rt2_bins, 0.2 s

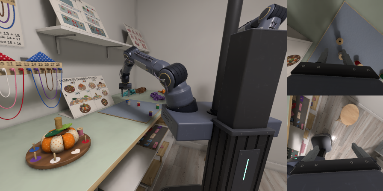R 408 -367 372, 0 0 -100, 0 -100 0, 110. L 632 448 88, 16 -1 -99, -3 -100 0, 44. Base. Camera -573 421 378, 97 -12 -23, -11 -99 3

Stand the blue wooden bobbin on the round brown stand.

0 128 128 128 128 128 128 0 147 118 126 128 128 128 152 128 128 128
